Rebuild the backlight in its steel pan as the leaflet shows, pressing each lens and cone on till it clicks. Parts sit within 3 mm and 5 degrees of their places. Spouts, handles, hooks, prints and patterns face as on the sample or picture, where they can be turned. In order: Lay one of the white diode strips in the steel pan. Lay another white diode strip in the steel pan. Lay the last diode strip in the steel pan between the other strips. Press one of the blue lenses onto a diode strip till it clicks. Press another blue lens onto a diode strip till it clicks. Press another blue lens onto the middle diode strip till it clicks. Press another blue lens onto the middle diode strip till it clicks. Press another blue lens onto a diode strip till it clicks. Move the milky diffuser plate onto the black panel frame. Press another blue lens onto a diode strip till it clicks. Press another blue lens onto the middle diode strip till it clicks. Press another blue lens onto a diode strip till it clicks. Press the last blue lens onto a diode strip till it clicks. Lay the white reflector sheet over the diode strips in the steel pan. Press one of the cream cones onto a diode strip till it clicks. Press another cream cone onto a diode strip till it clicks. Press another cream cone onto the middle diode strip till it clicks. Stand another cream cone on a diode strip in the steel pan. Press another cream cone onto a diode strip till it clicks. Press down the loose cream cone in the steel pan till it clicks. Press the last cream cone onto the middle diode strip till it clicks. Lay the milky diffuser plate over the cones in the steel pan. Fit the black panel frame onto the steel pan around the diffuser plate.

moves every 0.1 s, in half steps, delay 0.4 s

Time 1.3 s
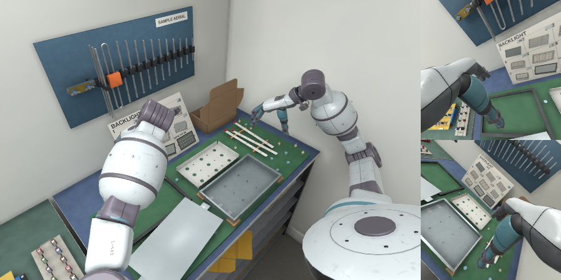C541 R565667464500600500412500547119t521486652i530630654m506630655e666695445 L440662413500600500588501453119t521513652i530370654m506370654e452638289

hold
R500496500 L500496500
R500488500e496494501 L500488500e502484499
R500478500e496486501 L500476498e505468495
R502468499e498474501 L502464499e507456496
R502460499e498466501 L502458499e507454498
R500450500e497456503 L500448500e509446498
R500446500e497452503 L500446500e509444496
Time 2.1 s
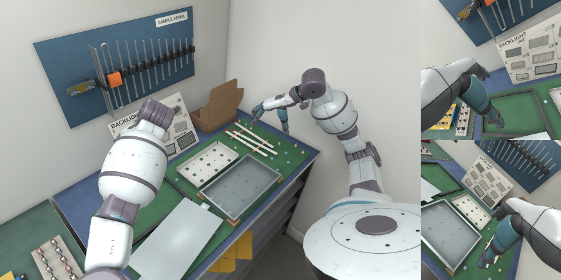C541 R565665464499600500412499547119t521486652i530630654m506630655e666694445 L440660413500600500588500453119t521513652i530370654m506370654e453637289

R500450500502500500500e500454502 L500450500501500502500e509446496
R500456500e500458500 L500454500e509452496
R500458500500500502500e500460500 L500456500500500500500e509454498
R500458500e500462500 L500460500e509456498
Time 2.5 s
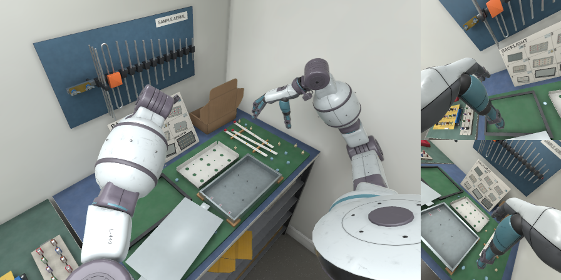C541 R565655464499600500412499548119t521486652i530630654m506630655e665686446 L440650413499600500588501453119t521513652i530370654m506370654e454626289

R500462500e500464500 L500464500e507458498
R500462500e500464498 L500462500e507456498
R500458500e500460498 L502454500e509450496
R500456498e502456499 L502452499e511446497
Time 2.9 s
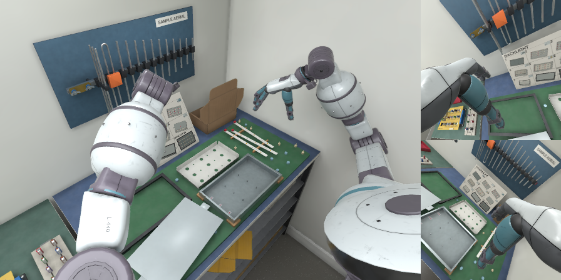C541 R565645463499600501412498548119t521486652i530630654m506630655e665676446 L440639413499600501588501453119t521513652i530370654m506370654e457614288

R502454499e502454499 L502454499e511448497
R502454499502500500500e503456497 L502454500501500502500e513450497
R500452500e503452497 L500450500e516444496
R500456500e505454497 L500456500e516444496
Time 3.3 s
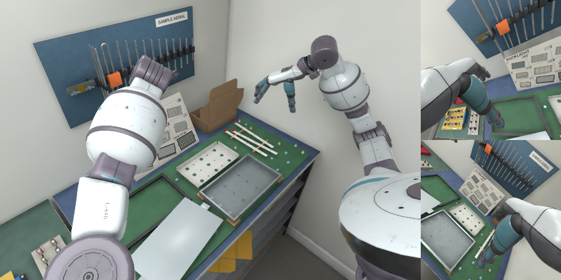C541 R565636464498600500412498548119t521486652i530630654m506630655e665668446 L440630413499600501588501453119t521513652i530370654m506370654e459604288

R500460500e505456497 L500458500e517450496
R500462498e505460495 L500464500e517456498
R500456500e507454496 L500456500e521448497
R500460500e508456494 L500460500e524448496
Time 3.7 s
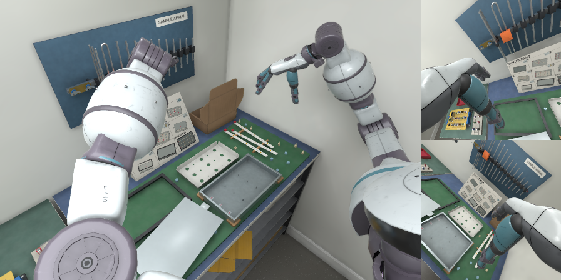C541 R565626463498600501412498548119t521486652i530630654m506630655e665657446 L440619413498600501588502453119t521513652i530370654m506370654e462592287

R500466500e510456492 L500468498e526452496
R498470500e513458491 L498474500e530456497
R498480501500500500500e513464491 L498484501500500498500e529466501
R498494501499500498500e507478496 L497500503499500498500e518484502
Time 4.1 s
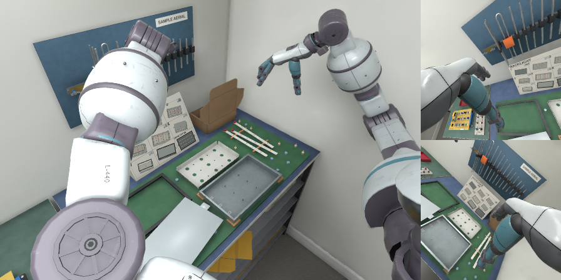C541 R565616463498600501412498548119t521486652i530630654m506630655e666647445 L440610413498600501588502453119t521513652i530370654m506370654e466581286

R495504503 L495516503499500498500e505500503
R495504503 L495514503
hold
hold
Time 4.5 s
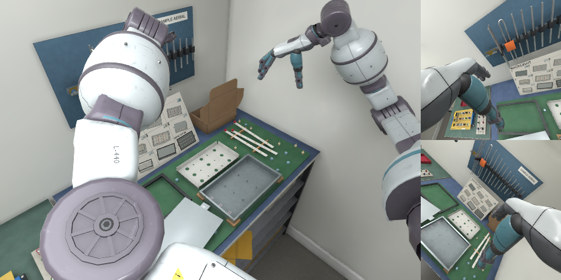C541 R565611463499600501412499548119t521486652i530630654m506630655e669637443 L440605413499600501588501453119t521513652i530370654m506370654e472571286

hold
R502496499
L501496502
L504504507503500497500
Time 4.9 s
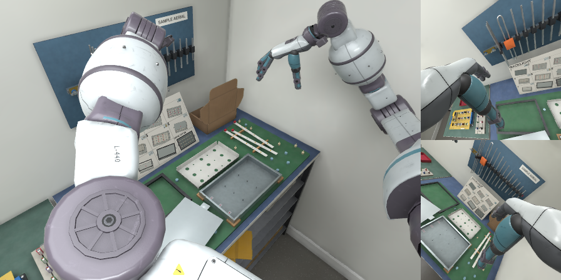C541 R564612464500600500412500548119t521486652i530630654m506630655e669636443 L439608414500600500588500453119t521513652i530370654m506370654e473572287

L512508511508500492500
L521512515512502486500
L528516519514502483500e491518494
L535518525519500480500e490520491
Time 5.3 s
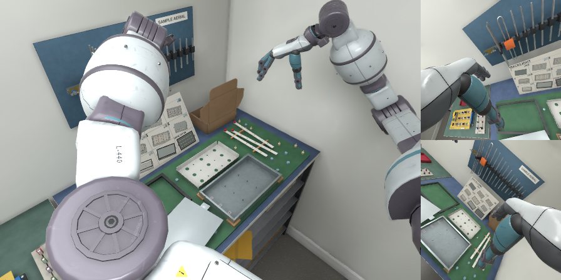C541 R565612464500600501412499548119t521486652i530630654m506630655e669636443 L440607414500600501588500453119t521513652i530370654m506370654e473572287

L542518531523500473500e486528488
L552518533527500467500e484536488
L555518534528498462500e485542486
L560508533531496456500e483546484
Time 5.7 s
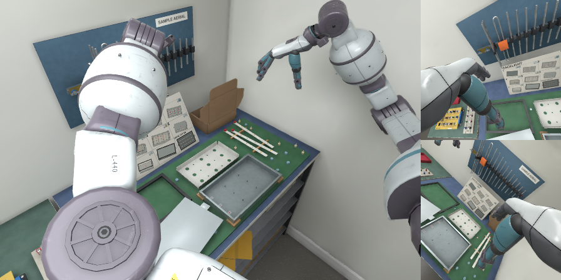C541 R564612464500600500412499548119t521486652i530630654m506630655e669636443 L445611418511599510588495452119t521514652i530370654m506370654e471575286

L564502532535494451500e482554481
L565496530536494445500e482560479
L564480526536492439500e483562475
L559470521537490433500e484568473
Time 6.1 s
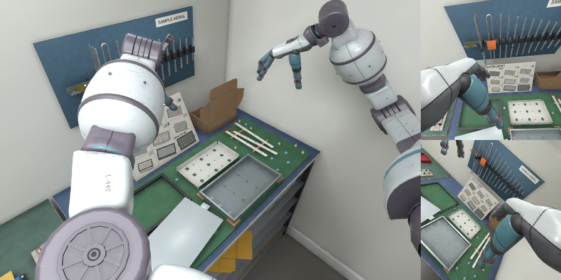C541 R565612464499600501412499548119t521486652i530630654m506630655e669636443 L458614426535589529585483451119t521514652i530370654m506370654e468583284

L552462515537488427500e484574471
L538446505536486420500e487576468
L524440496535484416500e490580465
L506432485534484412500e491584461
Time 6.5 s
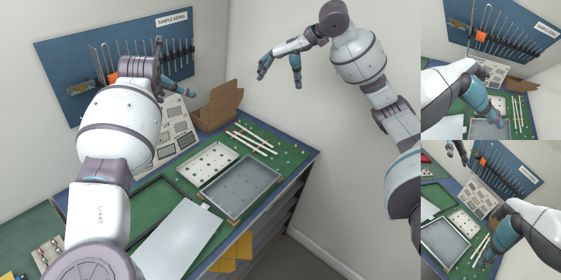C541 R565612464499600501412499548119t521486652i530630654m506630655e669636443 L473611434563557552577462448119t521514652i530370654m506370654e465594279

L486430472534484405500e495586460
L462434460531484400500e498590456
L443436449531484398500e503588455
L422452440530486396500e508592452
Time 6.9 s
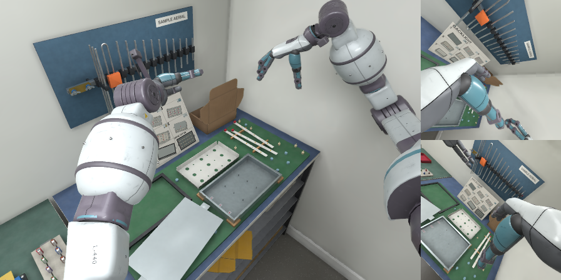C541 R565612464499600500412499548119t521486652i530630654m506630655e669636443 L481596435573499568553438442119t521514652i530370654m506370654e462610273

L404466429528486394500
L391484417529488392500
L382508409529488392500
L377532404529488392500
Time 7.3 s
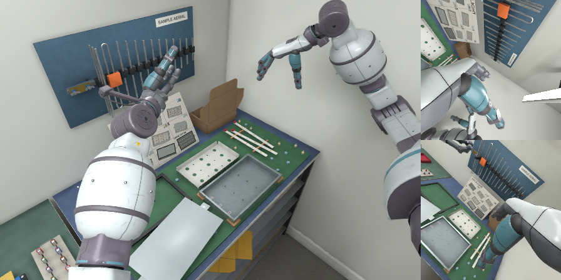C541 R565612464499600500412499548119t521486652i530630654m506630655e669637443 L471580426540438568510429430119t521514652i530370654m506370654e462627263

L379550398528488394500
L386576396528488394500e532582444
L395594392530488396500e535578443
L409610391529486400500e537574441
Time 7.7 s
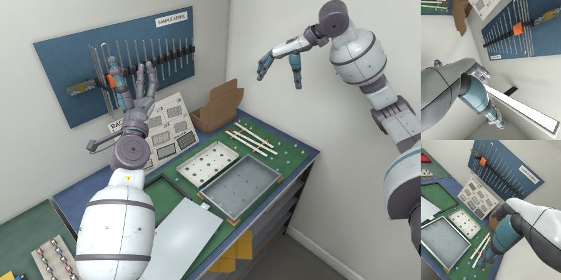C541 R565612464499600500412499548119t521486652i530630654m506630655e669637443 L444577407473419553468456416119t521514652i530370654m506370654e464644252

L426624391528484402500e539568442
L444630392528482404500e541560442
L462634394527480408500e541554442
L480636398525480414500e541548442
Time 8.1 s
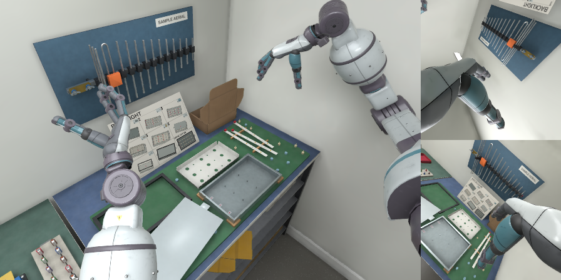C541 R565612464499600500412499548119t521486652i530630654m506630655e669637443 L418596383417455533460506408119t521514652i530370654m506370654e470660239

L497638403522478417500e541544444
L511630404521476423500e540538446
L527622408518476426500e540532448
L538614413515476430500e537528449
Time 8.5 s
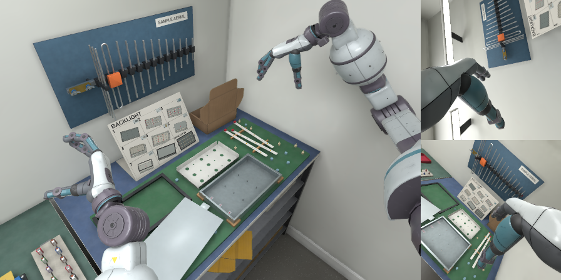C541 R565612464499600500412499548119t521486652i530630654m506630655e669637443 L407627359403515519490544411119t521514652i530370654m506370654e479672225

L545602416512474435500e534522453
L551594420508474440500e534518455
L555582425505476446500e531514458
L558574430504478450500e528512462
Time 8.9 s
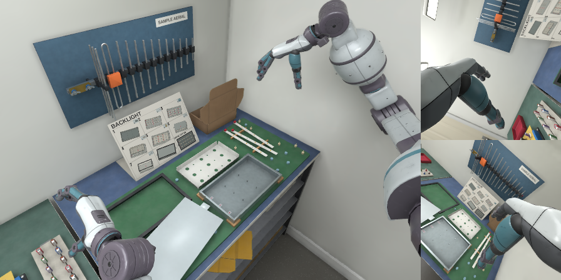C541 R564612464499600500412499548119t521486652i530630654m506630655e669637443 L412657339424564511532552421119t521514652i530370654m506370654e488681212

L557564436503478453500e527510465
L556554442500480459500e524506471
L552544447498480465500e519502472
L548538454497482468500
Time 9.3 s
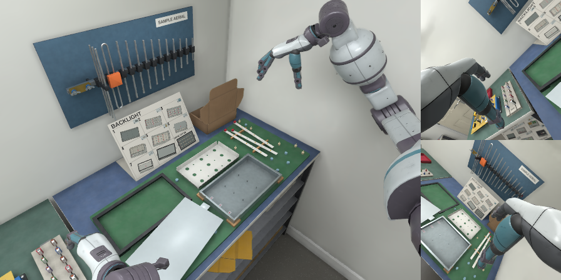C541 R565612464499600500412499548119t521486652i530630654m506630655e669637443 L425677322455589506564537433119t521514652i530370654m506370654e496685202

L543530461496486472500
L537524466497488477500
L530520470498490483500
L524514479497494487500e505496487
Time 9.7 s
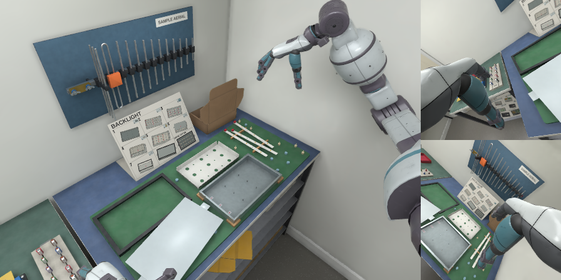C541 R565612464499600500412499548119t521486652i530630654m506630655e669636443 L438689309482598503582517445119t521514652i530370654m506370654e502687194

L516508485498496491500
L508502492499496496500
L502502499499498498500
L500500502
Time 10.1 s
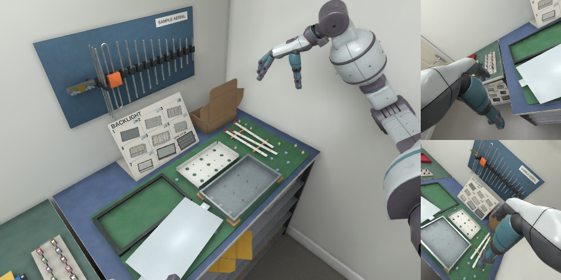C541 R565612464499600500412499548119t521486652i530630654m506630655e669637443 L446694302497600501587503451119t521514652i530370654m506370654e505688190

hold
hold
hold
R498506501
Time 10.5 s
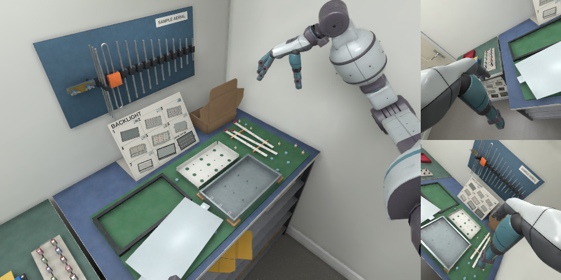C541 R565612464499600501412499548119t521486652i530630654m506630655e669636443 L448695301500600500588500453119t521514652i530370654m506370654e506688189

R489522501498502500500e494512499
R477546501497504497500e486524499
R465566500497506495500e480536497
R453584497497506495500e475548494
R443600488497506495500e471556491
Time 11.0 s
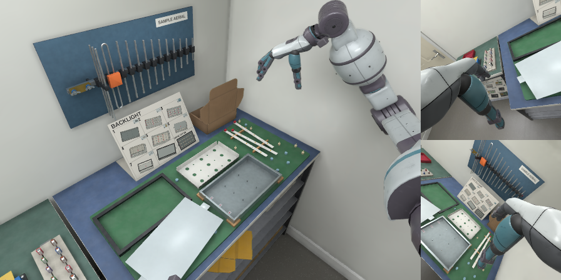C541 R564613464499600500412499548119t521486652i530630654m506630655e669637443 L448695301500600500588500453119t521514652i530370654m506370654e506687189

R435616478497506495500e466566488
R426622465499504498500e459574482
R419626451500504498500e454576478
R416626438500502498500e450576475
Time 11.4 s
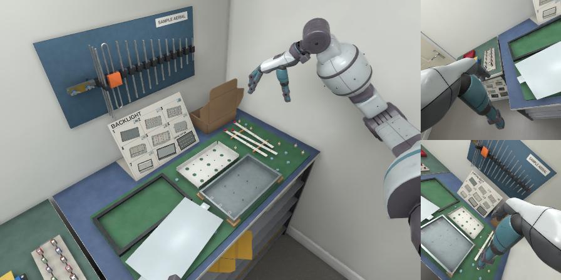C541 R556629463503600498414504552119t521486652i530630654m506630655e665644442 L448695301500600500588500453119t521514652i530370654m506370654e506687189

R414624423e447576473
R415612411502498500500e446572470
R417602401503496503500
R422588398503494505500
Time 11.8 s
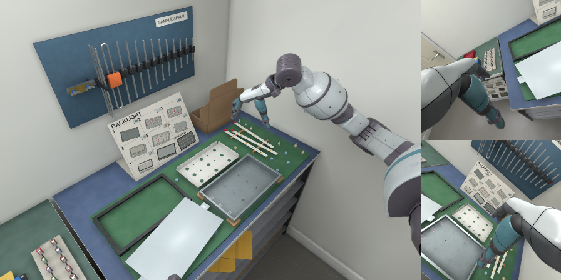C541 R540656455506600496417507555119t521486652i530630654m506630655e656659439 L448695301500600500588500453119t521514652i530370654m506370654e506687189

R430576398502492507500e453556466
R439560403502492507500e460544470
R451546414502494507500e464536472
R462532429502494507500e470530478
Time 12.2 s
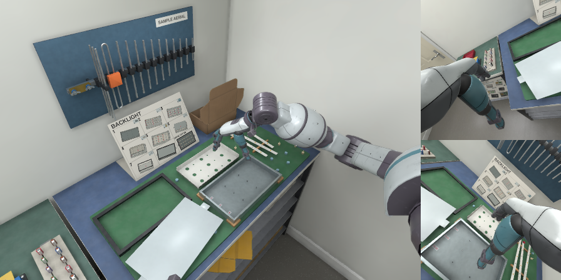C541 R521680435506600497416507553119t521486652i530630654m506630655e644674432 L448695301500600500588500453119t521514652i530370654m506370654e505687189

R472526446e479522485
R483514467499496504500
R493502486
hold
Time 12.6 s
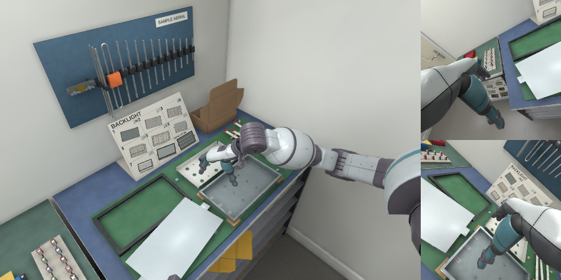C541 R509692415502600500413502549119t521486652i530630654m506630655e634684426 L448695301500600500588500453119t521514652i530370654m506370654e506687189

hold
hold
hold
B501498494
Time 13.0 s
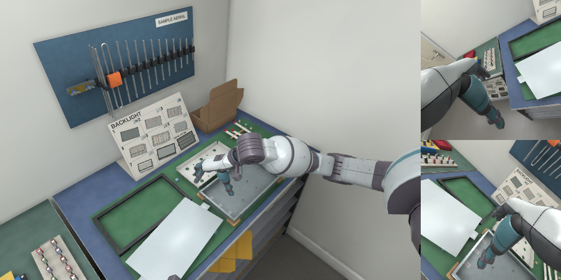C541 R506695409500600500412500547119t521486652i530630654m506630655e631688423 L448695301500600500588500453119t521514652i530370654m506370654e506687189

B505493479
B508487461
R500504508 B511482447
B513479439
B513479439
